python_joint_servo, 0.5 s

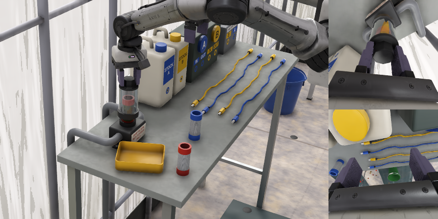R joints 91 7 -83 85 -90 98 -102, 514 59 228, 0 0 -100, 0 -100 0, 94. L joints -45 135 17 85 129 -61 145, 546 465 210, 0 0 -100, 70 71 0, 37. Torso joints 342. Camera -204 1739 948, 38 -78 -49, -88 -47 5
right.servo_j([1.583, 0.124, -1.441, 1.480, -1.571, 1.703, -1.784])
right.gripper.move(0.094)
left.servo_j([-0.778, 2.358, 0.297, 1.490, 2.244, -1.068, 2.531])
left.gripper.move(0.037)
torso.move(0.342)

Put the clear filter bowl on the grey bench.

left.servo_j([-0.711, 2.330, 0.373, 1.462, 2.216, -1.214, 2.174])
left.gripper.move(0.000)
